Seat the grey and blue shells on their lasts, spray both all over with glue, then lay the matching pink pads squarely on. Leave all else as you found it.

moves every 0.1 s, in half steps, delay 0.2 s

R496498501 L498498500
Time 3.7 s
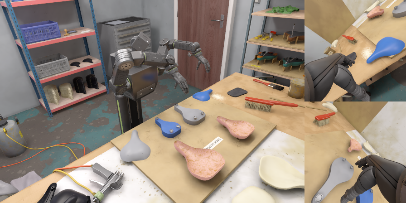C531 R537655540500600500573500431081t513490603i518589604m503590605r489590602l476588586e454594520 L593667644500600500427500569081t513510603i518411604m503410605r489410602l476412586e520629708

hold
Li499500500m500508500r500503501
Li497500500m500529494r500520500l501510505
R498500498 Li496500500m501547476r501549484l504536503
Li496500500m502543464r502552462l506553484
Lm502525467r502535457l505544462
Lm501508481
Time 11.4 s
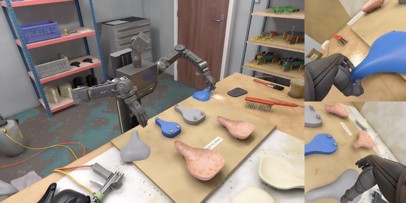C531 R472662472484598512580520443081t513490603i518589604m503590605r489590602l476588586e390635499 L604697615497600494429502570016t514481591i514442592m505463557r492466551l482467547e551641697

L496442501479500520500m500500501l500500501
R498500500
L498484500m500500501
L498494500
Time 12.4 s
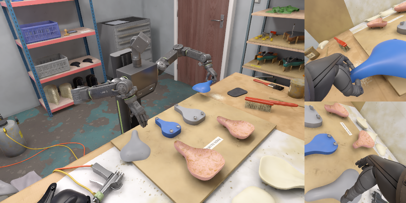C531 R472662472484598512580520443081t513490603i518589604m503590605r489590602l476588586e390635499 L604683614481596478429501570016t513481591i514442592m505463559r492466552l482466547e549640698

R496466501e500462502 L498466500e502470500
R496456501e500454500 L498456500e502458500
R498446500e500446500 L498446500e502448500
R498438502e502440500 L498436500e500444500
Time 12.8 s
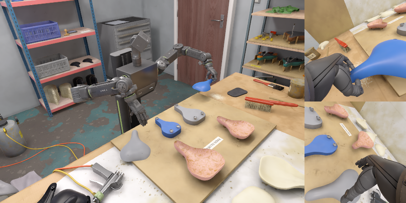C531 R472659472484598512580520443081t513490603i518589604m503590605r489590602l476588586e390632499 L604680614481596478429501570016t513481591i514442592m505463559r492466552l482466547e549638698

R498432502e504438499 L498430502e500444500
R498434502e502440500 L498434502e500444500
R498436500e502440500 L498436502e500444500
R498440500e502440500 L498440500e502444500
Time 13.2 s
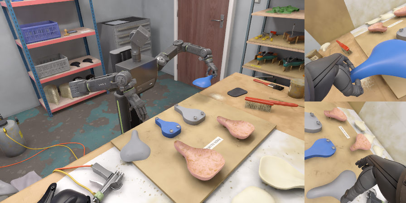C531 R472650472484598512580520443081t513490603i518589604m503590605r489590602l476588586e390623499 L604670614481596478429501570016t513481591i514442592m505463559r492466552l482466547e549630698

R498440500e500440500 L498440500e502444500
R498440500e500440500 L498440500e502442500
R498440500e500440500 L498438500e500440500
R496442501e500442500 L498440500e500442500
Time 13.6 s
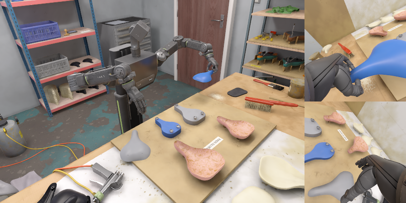C531 R472640472484598512580520443081t513490603i518589604m503590605r489590602l476588586e391613499 L604660614481596478429501570016t513481591i514442592m505463559r492466552l482466547e549620698

R496442501e500442500 L498440502e500442500
R498440502e500440500 L498440502e500442500
R498442502e502440500 L498440502t502497499e500442500
R498440502e502440500 L498440500e500444500
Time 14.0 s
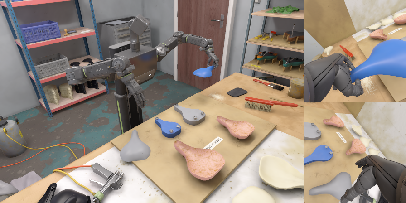C531 R472630472484598512580520443081t513490603i518589604m503590605r489590602l476588586e391604499 L604651614481596478429502570016t513481591i514442592m505463559r492466552l482466547e549611698

R498442500e502444500 L498442500e500446500
R498448500e500448500 L498446500e500448500
R498450500e500450500 L498448500e500450500
R496450501e500450500 L498448500e500452500
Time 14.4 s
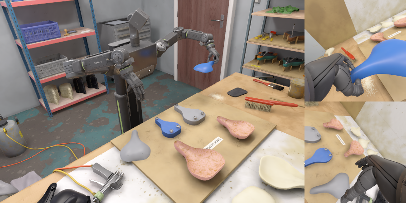C531 R472621472484598512580520443081t513490603i518589604m503590605r489590602l476588586e391594499 L604642614481596478429502570016t514481591i514442592m505463559r492466552l482466547e549602698

R496450501e500450500 L498448500e500452500
R496450503e500450500 L496450503e500452500
R498448502e502448500 L496448503e500450500
R498448502e502448500 L498448502e500450500
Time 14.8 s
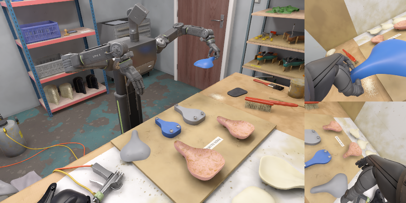C531 R472613472484598512580520443081t513490603i518589604m503590605r489590602l476588586e391586499 L604634614481596478429501570016t514481591i514442592m505463559r492466552l482466547e549594698

R498448500e502448500 L498448500e502452500
R498450500e502450500 L498448500e502452500
R498450500e502450500 L498448500e502452500
R498452500e500452500 L498450500e500452500
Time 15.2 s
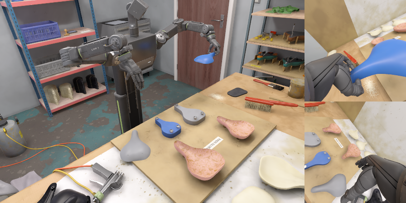C531 R472605472484598512580520443081t513490603i518589604m503590605r489590602l476588586e391578499 L604626614481596478429501570016t514481591i514442592m505463559r492466552l482466547e549586698

R496452503e500452500 L498452502e500454500
R496452503e500452500 L496452503e500454500
R496452503e500452500 L496450503e500452500
R498454500e500452498 L496452501e502452500
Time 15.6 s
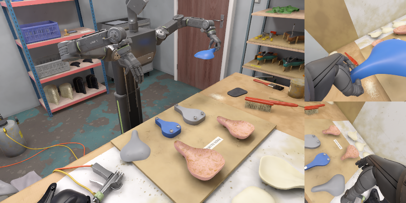C531 R472597472484598512580520443081t513490603i518589604m503590605r489590602l476588586e391570499 L604618614481596478429501570016t514481591i514442592m505463559r492466552l482466547e549578698

R498458500e500452498 L498458500e502448500
R498466500e500460498 L498466500e502456500
R498478502e500472500 L498478500e502470500
hold
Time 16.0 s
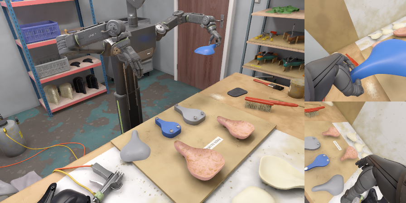C531 R472590472484598512579520443081t513490603i518589604m503590605r489590602l476588586e390563499 L604611614481596478429502570016t514481591i514442592m505463559r492466552l482466547e549570698

R496494503
L498494502
hold
hold
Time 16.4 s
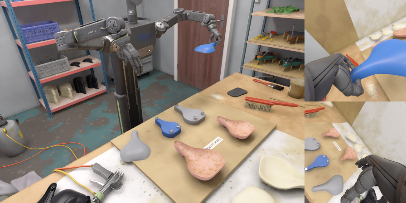C531 R472588472484598512580520443081t513490603i518589604m503590605r489590602l476588586e390560499 L604608614481596478429501570016t514481591i514442592m505463559r492466552l482466547e549566698

hold
hold
B499497500
B496490500
B491480500
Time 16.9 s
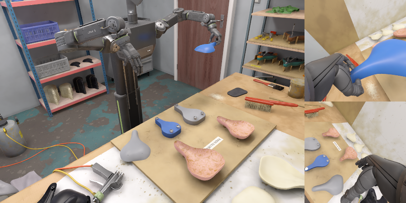C531 R472587472484598512580520443081t513490603i518589604m503590605r489590602l476588586e390560499 L604608614481596478429501570016t514481591i514442592m505463559r492466552l482466547e549566698

B487471500
B484463500
B482457500
B479451500
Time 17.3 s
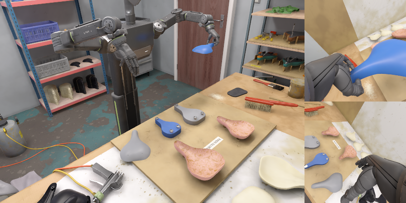C531 R466587469483598512579521443081t513490603i518589604m503590605r489590602l476588586e382560496 L598609612480596478429501570016t514481591i514442592m505463559r492466552l482466547e541566695

B477445500
B475441500
B474438500
B473437499
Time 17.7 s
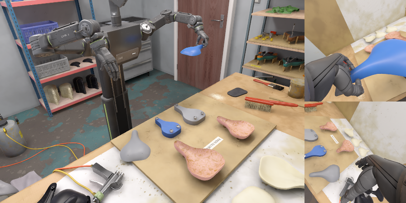C531 R444587460483598512579520443081t513490603i518589604m503590605r489590602l476588586e362560487 L576608602481596478429501570016t514481591i514442592m505463559r492466552l482466547e520566686

B473436499
B473437500
B474440500
B476444500
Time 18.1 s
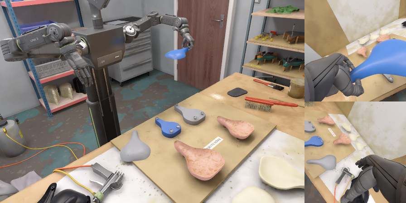C531 R416587448484598512579520443081t513490603i518589604m503590605r489590602l476588586e334560475 L548608590481596478429502570016t514481591i514442592m505463559r492466552l482466547e493566674

R503498504 B478448500
B480453500
B483460500
B487468500
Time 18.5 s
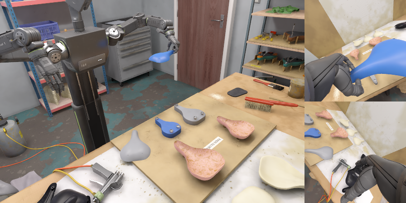C531 R391587437484598512579520443081t513490603i518589604m503590605r489590602l476588586e310560464 L523608579481596479429502570016t514481591i514442592m505463559r492466552l482466547e468566663

B490476500
B493485500
B497493500
hold
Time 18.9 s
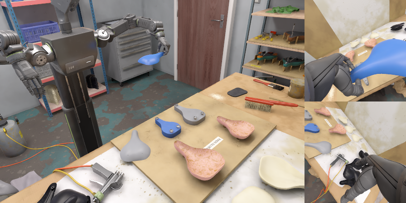C531 R376588430484598512579520443081t513490603i518589604m503590605r489590602l476588586e295559457 L508607572481596479429502570016t514481591i514442592m505463559r492466552l482466547e454566656

hold
hold
hold
hold
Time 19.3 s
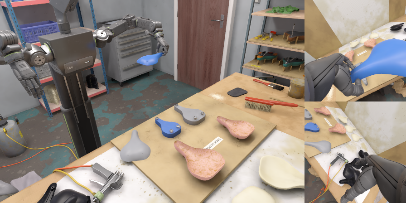C531 R375587430484598512579520443081t513490603i518589604m503590605r489590602l476588586e294559457 L507608572481596478429501570016t514481591i514442592m505463559r492466552l482466547e452566656

hold
hold
hold
hold
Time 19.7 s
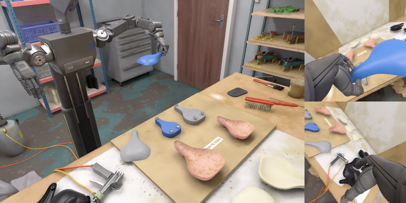C531 R375587430484598512579520443081t513490603i518589604m503590605r489590602l476588586e293560457 L507608572481596478429502570016t514481591i514442592m505463559r492466552l482466547e452566656

L497512492498494502500
L494528479497484507500
L493558457494470511500
L491584437492454515500t500496498i501505498
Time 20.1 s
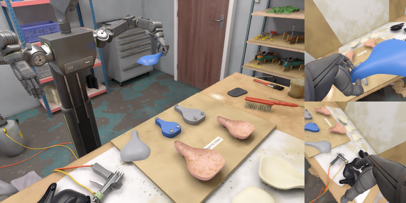C531 R375587430484598512579520443081t513490603i518589604m503590605r489590602l476588586e293560457 L507608571481596478428501570016t514481591i514442592m505463559r492466552l482466547e452566656

L490610418493442519500
L488624405495434521500
L485632399497428519500
L483632395500424512500
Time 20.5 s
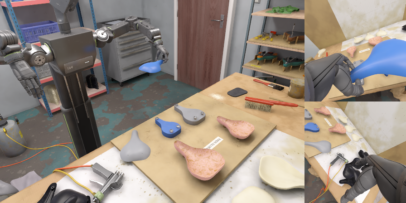C531 R375587430484598512579520443081t513490603i518589604m503590605r489590602l476588586e293560457 L506620563479593472415497553016t514481591i514442592m505463559r492466552l482466547e458570652

L481630396503422506500
L479624398506422501500
L477606411508430497500e529636371
L479588424507442495500e523594381
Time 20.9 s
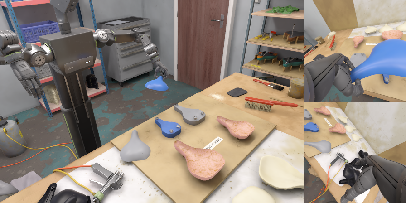C531 R375587430484598512579520443081t513490603i518589604m503590605r489590602l476588586e293560457 L505642546482592465402487516016t513481591i514442592m505463559r492466552l482466547e469592639

L479574435507452495500e534530387
L478568441507456495500e550468376
L481566446509458492500e558426361
L486564452510456488500e551408342
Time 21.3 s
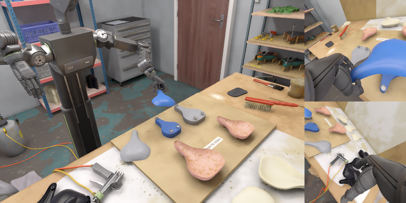C531 R375587429484598512579520443081t513490603i518589604m503590605r489590602l476588586e293560457 L502658533495593465403488481016t514481591i514442592m505463559r492466552l482466547e473609620

L491566457512454486500e530420329
L492570453512450484500e504438305
L489574445511446482500e474468294
L489564449509452482500e457488317
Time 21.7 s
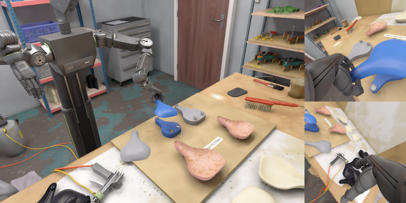C531 R375587430484598512579520443081t513490603i518589604m503590605r489590602l476588586e293560457 L499669524505595468408492462016t513481591i514442592m505463559r492466552l482466547e481598596

L491548459508462485500e455506364
L492528475e466510416
L494512491501488496500e481508459
Le493502485
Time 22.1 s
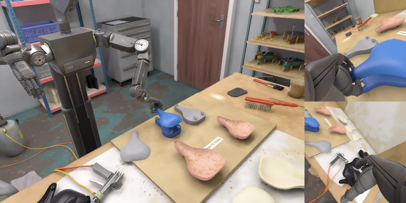C531 R375588429484598512579520443081t513490603i518589604m503590605r489590602l476588586e293560457 L498681515522595479423503436016t513481591i514442592m505463559r492466552l482466547e477594568

hold
hold
hold
L500506502
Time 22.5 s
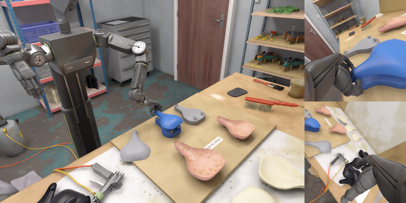C531 R375587430484598512579520443081t513490603i518589604m503590605r489590602l476588586e293560457 L497683514525595481427505432016t513481591i514442592m505463559r492466552l482466547e475595563

L501516504498502500500
L501530506496504501500
L501540508
L501542506496504501500
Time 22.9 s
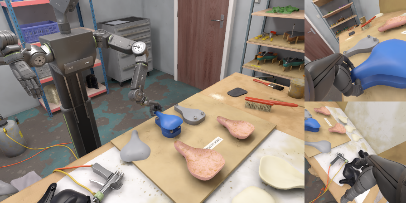C531 R375587429484598512579520443081t513490603i518589604m503590605r489590602l476588586e293560457 L497684514525595481427505432016t513481591i514442592m505463559r492466552l482466547e475595563

L501538504
L499528504
L499516504498500498500
hold
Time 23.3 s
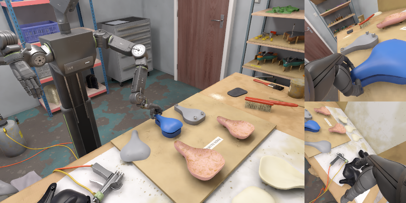C531 R375587429484598512579520443081t513490603i518589604m503590605r489590602l476588586e293560457 L498690514524595479425504434016t513481591i514442592m505463559r492466552l482466547e474600563

hold
L500500502
hold
hold
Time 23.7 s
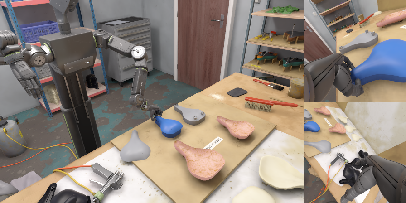C531 R375587429484598512579520443081t513490603i518589604m503590605r489590602l476588586e293560457 L497693514524595478425504434016t513481591i514442592m505463559r492466552l482466547e473602563

hold
Lt501498499i501503499
Lt501500500i500501500
Lt500501500i500499500
Lt500502500i500498500
Lt500503500i500498500
Lt500504500i500497500
Lt499508500i499491499m500500501r500500501l500500501
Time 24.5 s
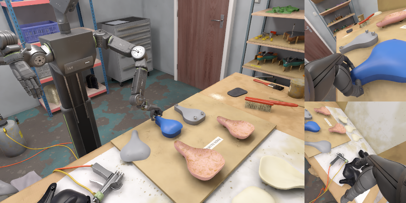C531 R375587429484598512579520443081t513490603i518589604m503590605r489590602l476588586e293560457 L498693514524594478425504433018t513482591i514440592m505463559r492466552l482466547e473602563

Lt499505500i499493500m500500502r500500502
Lm500500504l500500501
Li499499500r500500502l500500501
L501496504m500500504
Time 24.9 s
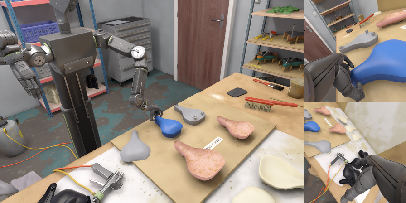C531 R375587429484598512579520443081t513490603i518589604m503590605r489590602l476588586e293560457 L497693514524594478425504434029t512489591i513432592m505463560r492466554l482466548e473602563

L501490504t501500500
L501472504r500501501
L500448502l501500501e513462508
L498426502m500500499e518446513
L498412502e518436513
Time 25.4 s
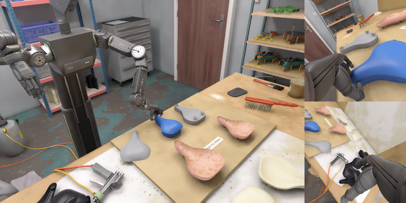C531 R375587429484598512579520443081t513490603i518589604m503590605r489590602l476588586e293560457 L498691514524594478425504433029t513489591i513432592m505463564r492466555l482466549e474601563

L499414504l500501500e516436510
L500430502e511444506
L501452504e507460503
Le502474498
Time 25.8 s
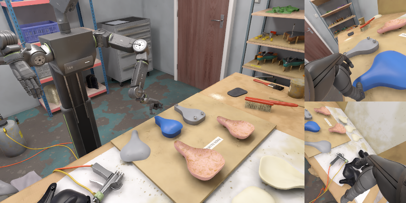C531 R375587429484598512579520443081t513490603i518589604m503590605r489590602l476588586e293560457 L497679514524594478425503434029t513489591i513432592m505463563r492467556l482467550e477591565

hold
hold
hold
hold
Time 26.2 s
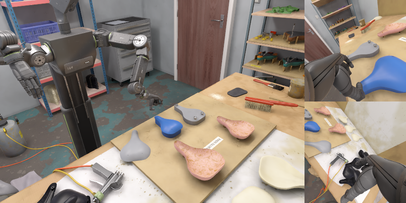C531 R375587429484598512579520443081t513490603i518589604m503590605r489590602l476588586e293560457 L498673514524594478425504434029t513489591i513432592m505463563r492467556l482467550e477586566

R492506501505502495500 L493500497501504506500t500502500i500498500
R486516498512504490500 L486500490504510512500
R470534491523506480500 L470504477505522519500
R457552485534508472500 L454506465509532527500
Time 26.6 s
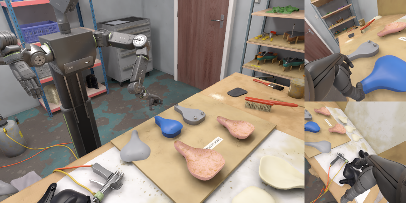C531 R374588429485598513579520443081t513490603i518589604m503590605r489590602l476588586e293560457 L497673514523595478425503434030t513490591i513431592m505463563r492467556l482467550e477585565

R446578479540512463500 L431514453513542532500
R439600476540514461500e451640535 L415522441517550532500
R445620477525514467500e451622547 L398532434522556525500
R456632479505514479500e454588552 L387542432525558514500
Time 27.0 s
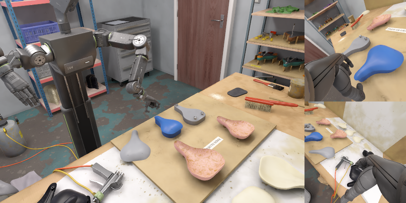C531 R368597427502595531580518442081t513490603i518589604m503590605r489590602l476588586e287575458 L489675508505598481415494448032t513491591i513430592m505463563r492467556l482467550e477585564

R475634486477510494500e458548550 L386546434527556502500
R490628491456506505500e464514540 L391546443527548491500
R506610497444502515500e476490524 L412540456522538486500
R512590502442498518500e488478510 L436530470516526487500
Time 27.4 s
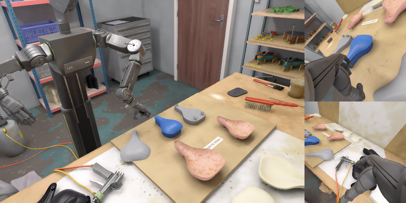C531 R363618423514594532577510437081t513490603i518589604m503590605r489590602l476588586e280592465 L471681497494600496403494476032t513491591i513430592m505463563r492467556l482467550e470589553

R517564505452496516500e498476498 L463516484
R515544508464496512500e499480496
R511524506 L494502499
R505510505488498504500
